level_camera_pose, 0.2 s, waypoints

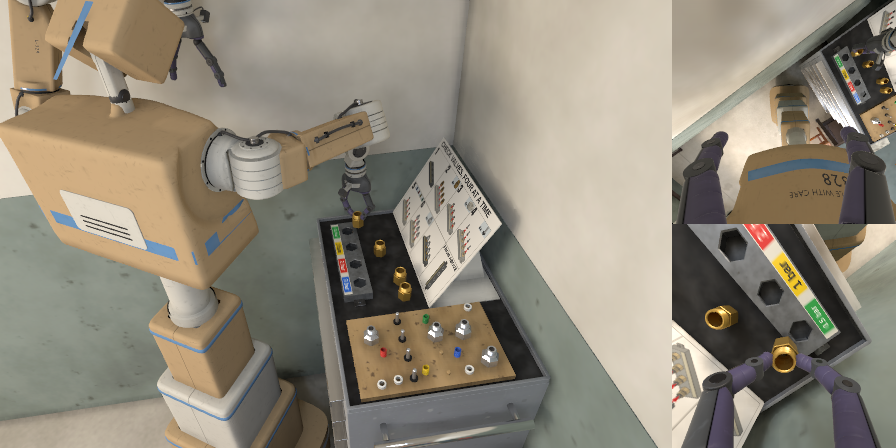R 16 851 1101, 0 100 0, -83 0 56, 22, tips 0 -20 146, 0 19 146. L -365 406 1099, 0 100 0, 91 0 -42, 126, tips 0 75 146, 0 -74 147. Base. Camera 941, -4 63 78, 100 6 0
R504713525500600500417500556022t500500500i500500500 L409601525500600500591500458126t500500500i500500500 B500500500

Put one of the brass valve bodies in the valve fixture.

R497714525500600500419500559008t500513495i500479492
